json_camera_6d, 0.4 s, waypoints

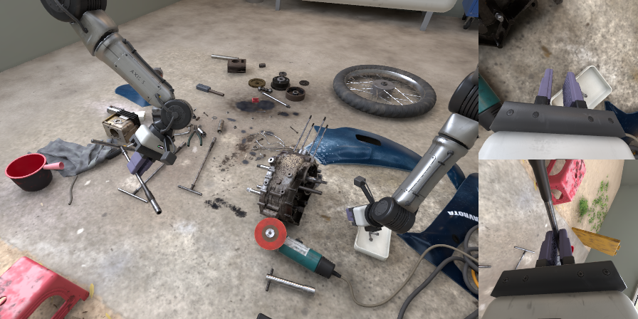R -260 21 708, -63 76 12, -54 -32 -78, 8. L 365 171 887, -17 16 97, 97 -15 19, 21. Base. Camera 839, 0 -74 -68
{"right": {"position": [-0.260, 0.021, 0.708], "rotation": [0.558, 0.557, -0.615, -0.537, -0.323, -0.779], "gripper": 0.008}, "left": {"position": [0.365, 0.171, 0.887], "rotation": [-0.179, -0.975, 0.132, 0.969, -0.152, 0.193], "gripper": 0.021}, "base": [0.000, 0.000, 0.000]}

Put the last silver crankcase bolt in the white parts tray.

{"right": {"position": [-0.260, 0.020, 0.708], "rotation": [0.556, 0.560, -0.615, -0.537, -0.323, -0.779], "gripper": 0.000}, "left": {"position": [0.324, 0.162, 0.894], "rotation": [-0.547, -0.814, -0.195, 0.706, -0.574, 0.414], "gripper": 0.022}, "base": [0.000, 0.000, 0.000]}
